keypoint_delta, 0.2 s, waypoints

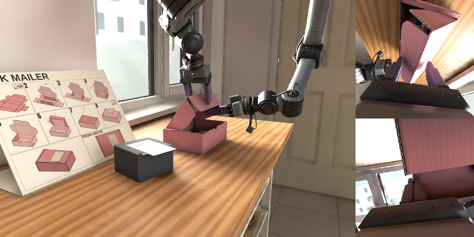R 138 190 1071, -88 23 42, -42 3 -91, 6. L 76 129 973, 18 93 33, -89 1 46, 60. Base. Camera 1034, 0 20 98, 100 0 0

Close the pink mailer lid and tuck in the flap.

R501500500506499513493500484 L500502499505498498492500505 B501500500
